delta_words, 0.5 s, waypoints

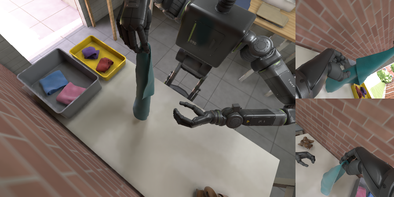R 12 317 315, 19 97 -15, -34 -8 -94, 0, tips 16 50 120, 28 54 125, 4 55 124, -12 50 121, -28 52 109. L 176 558 223, -78 7 62, 62 -1 78, 28, tips 15 -25 125, 21 -68 126, 4 -68 125, -12 -69 122, -27 -71 109. Base. Camera 892, 6 90 42, 100 -7 0

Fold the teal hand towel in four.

R right 2 down 2 away 5 ccw 18 tipleft 1t504522487i492484492m500492496r500500500l500501500 L left 2 up 10 near 7 cw 7 close 1t500499500i500500500m500500500r500501500l499501500 B500500500
